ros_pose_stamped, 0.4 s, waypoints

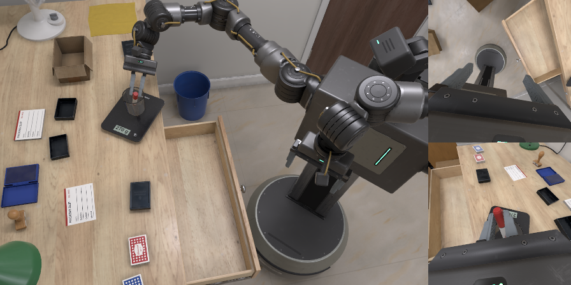R 313 -721 306, 74 31 -60, 53 -82 22, 19. L 381 -70 524, 0 0 -100, 0 -100 0, 110. Camera 861 -81 1276, -47 -26 -84, -56 83 5
right_pose: {position: {x: 0.3125, y: -0.7207, z: 0.3063}, orientation: {x: -0.841, y: -0.299, z: -0.449, w: 0.027}}
right_gripper: {position: 0.0189}
left_pose: {position: {x: 0.3806, y: -0.0701, z: 0.5238}, orientation: {x: -1.000, y: 0.000, z: 0.000, w: 0.000}}
left_gripper: {position: 0.1100}

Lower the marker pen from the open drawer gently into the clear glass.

right_pose: {position: {x: 0.3111, y: -0.7234, z: 0.2941}, orientation: {x: -0.842, y: -0.299, z: -0.448, w: 0.026}}
right_gripper: {position: 0.0000}
left_pose: {position: {x: 0.3805, y: -0.0699, z: 0.5238}, orientation: {x: -1.000, y: 0.000, z: 0.000, w: 0.000}}
